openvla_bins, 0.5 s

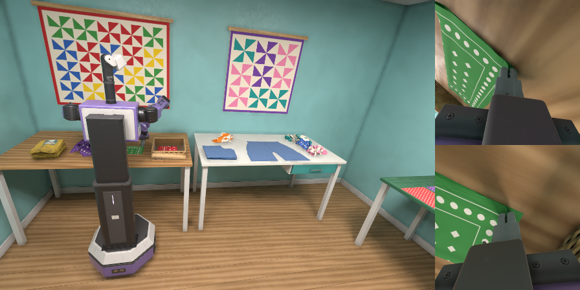R -721 0 2013, -25 87 42, 69 -14 71, 2. L -1045 -6 1956, 38 92 8, -44 10 89, 2. Base. Camera 881, 9 -91 -39

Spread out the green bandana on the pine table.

128 126 127 128 128 128 64 128 125 127 128 128 128 64 128 128 128
